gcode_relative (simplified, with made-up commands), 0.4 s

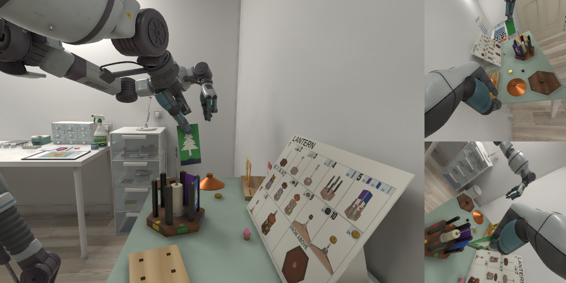R 633 -113 299, 46 11 -88, -1 99 12, 0, tips 21 45 153, 25 62 154, 9 56 79. L 717 399 285, 0 0 -100, -37 93 0, 3, tips 22 -41 153, 24 -75 155, 8 -54 93. Base. Camera 657 -726 371, 7 98 -18, 100 -7 2

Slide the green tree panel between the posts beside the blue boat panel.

T1 G91 G1 X-21.1 Y-12.7 Z-39.3 A0.3 B0.0 C7.9 S0.0
T2 G91 G1 X0.0 Y0.0 Z0.0 A0.0 B0.0 C0.0 S3.2
